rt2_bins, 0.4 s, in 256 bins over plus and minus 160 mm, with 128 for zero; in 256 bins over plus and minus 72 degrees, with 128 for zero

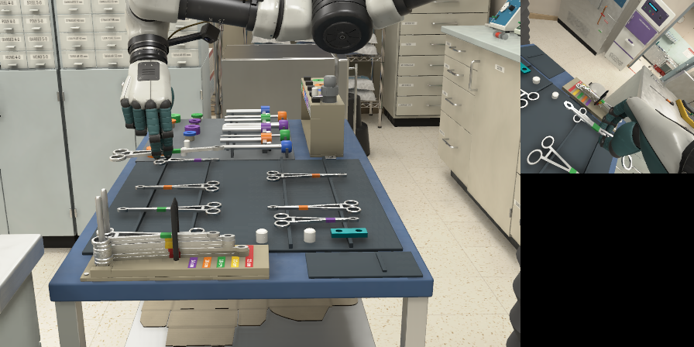R 412 -598 143, -1 1 -100, 57 82 0, 7, tips 14 35 125, 24 56 125, 7 57 126, -10 43 56, -22 42 51. Base. Camera 942 283 426, -61 -73 -31, -77 64 -1

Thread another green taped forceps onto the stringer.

0 162 170 134 128 128 127 255 129 129 127 128 128 128 128 127 127 128 128 128 128 128 128 128 128 128
